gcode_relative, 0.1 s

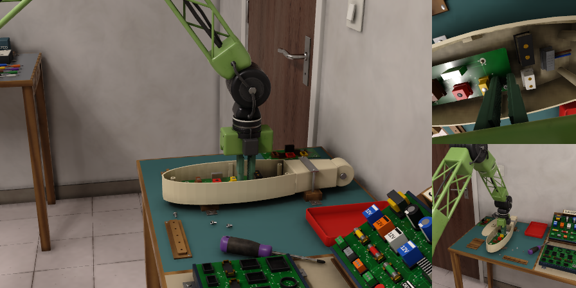R 885 -51 837, 0 0 -100, 100 1 0, 12. Base. Camera 583 -1248 1414, 18 92 -36, 98 -19 0

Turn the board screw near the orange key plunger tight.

G91 G1 X-0.1 Y-9.0 Z0.0 A0.0 B0.0 C0.0 S11.1
